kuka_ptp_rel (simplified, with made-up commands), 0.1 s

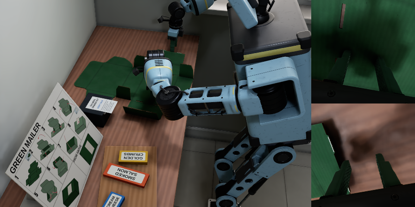R joints 79 86 -83 108 81 -69 34, 369 -492 873, 2 1 -100, -19 -98 -2, 44. L joints 85 -6 -87 72 66 -88 67, 430 -110 855, 1 0 -100, -19 -98 0, 44. Torso joints 471. Base. Camera 315 1189 1982, 6 -74 -67, -100 -10 2

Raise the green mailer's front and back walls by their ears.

R: PTP_REL {A1 -0.08, A2 -0.22, A3 0.00, A4 0.14, A5 -0.19, A6 0.00, A7 0.39}
